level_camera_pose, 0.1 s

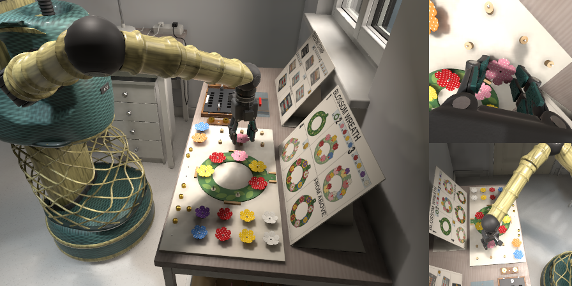R 103 639 867, -1 100 0, 97 0 26, 55. Camera 694, 0 61 79, 100 0 0
R526660467499600500597500526055

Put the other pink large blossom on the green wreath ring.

R523656462499600500596501527053
